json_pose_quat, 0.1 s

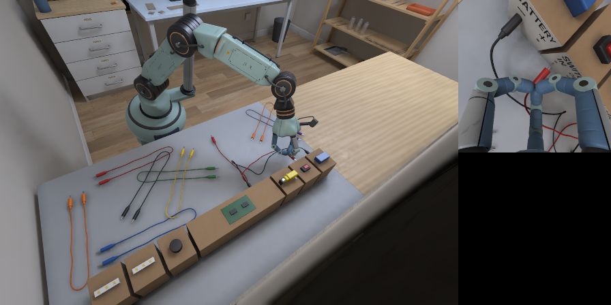R 616 281 47, 43 0 -90, 28 -95 13, 2, tips 0 -10 133, 10 5 130, -4 5 135. Base. Camera 885 -189 636, -50 38 -78, 54 84 6
{"arm": {"position": [0.616, 0.281, 0.047], "rotation": [0.034, 0.963, 0.154, 0.217], "gripper": 0.002, "thumb": [0.000, -0.010, 0.133], "index": [0.010, 0.005, 0.130], "middle": [-0.004, 0.005, 0.135]}, "base": [0.000, 0.000, 0.000]}

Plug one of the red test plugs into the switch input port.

{"arm": {"position": [0.620, 0.280, 0.045], "rotation": [0.030, 0.968, 0.139, 0.208], "gripper": 0.000, "thumb": [0.000, -0.004, 0.129], "index": [0.008, 0.004, 0.128], "middle": [0.004, -0.003, 0.127]}}
